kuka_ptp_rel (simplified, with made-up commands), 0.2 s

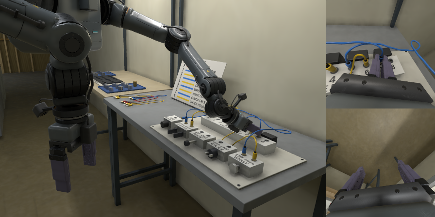R joints -35 97 9 136 -67 -15 136, 261 -383 157, 0 0 -100, 0 100 0, 94. L joints 72 12 -118 59 -30 -57 -28, 710 178 77, 80 35 -50, 40 -92 0, 11. Torso joints 574. Base. Camera 549 -805 456, -21 93 -30, 97 23 1

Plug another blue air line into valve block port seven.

R: PTP_REL {A1 0.39, A2 -0.41, A3 -0.20, A4 0.07, A5 -0.42, A6 -0.09, A7 -0.08}
L: PTP_REL {A1 -0.91, A2 -0.38, A3 0.03, A4 -1.04, A5 0.43, A6 0.61, A7 -0.04}
L: GRIP(0.0)
